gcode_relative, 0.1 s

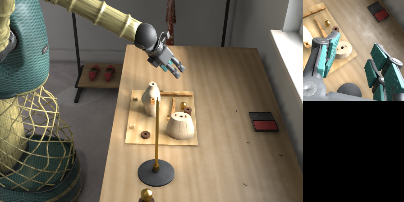R 862 -276 398, 39 48 -78, 79 -62 1, 55. Base. Camera 1039 -1628 1220, -15 80 -58, 98 20 1

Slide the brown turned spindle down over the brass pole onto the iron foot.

G91 G1 X3.6 Y20.9 Z-8.7 A2.9 B-2.6 C-4.8 S55.0
